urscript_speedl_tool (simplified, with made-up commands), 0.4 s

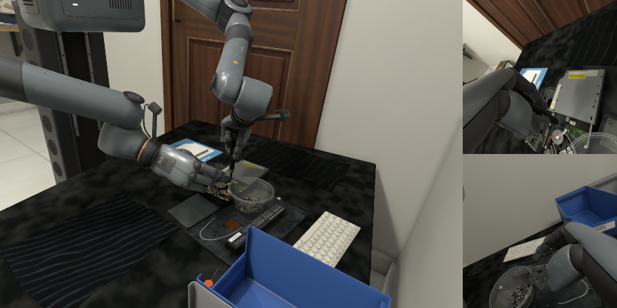R -16 323 556, 72 50 48, 56 -1 -83, 8, tips 16 29 123, 25 64 125, 6 44 75, -13 40 67. L 34 341 714, -8 100 2, 27 4 -96, 7, tips 16 -34 123, 24 -57 124, 6 -59 124, -14 -43 56. Base. Camera 960, 3 44 90, 100 -7 0

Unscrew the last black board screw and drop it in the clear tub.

right: speedl(in_tool([0.000, 0.000, 0.000, 0.00, 0.00, 0.00]), a=5)
right: rq_move(234)
right: set_thumb([0.000, 0.000, 0.000])
right: set_index([0.000, 0.000, 0.000])
right: set_middle([0.000, 0.000, 0.000])
right: set_ring([0.000, 0.000, 0.000])
left: speedl(in_tool([0.002, -0.001, -0.004, 0.00, 0.00, 0.00]), a=5)
left: rq_move(255)
left: set_thumb([0.000, 0.000, 0.000])
left: set_index([0.000, 0.000, 0.000])
left: set_middle([0.000, 0.000, 0.000])
left: set_ring([0.000, 0.000, 0.000])
set_base([0.000, 0.000, 0.000])
